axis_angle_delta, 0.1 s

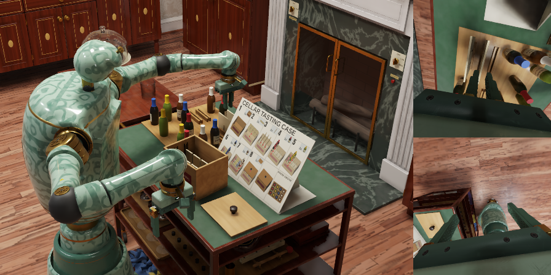R 420 -382 1040, 0 0 -100, -72 -70 0, 110. L 517 545 945, 0 0 -100, -80 -60 0, 16. Base. Camera 635 -1608 2072, -8 85 -51, 100 10 0

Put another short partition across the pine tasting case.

right position: 0.0 0.0 0.0
left position: 0.0 -0.1 -1.2
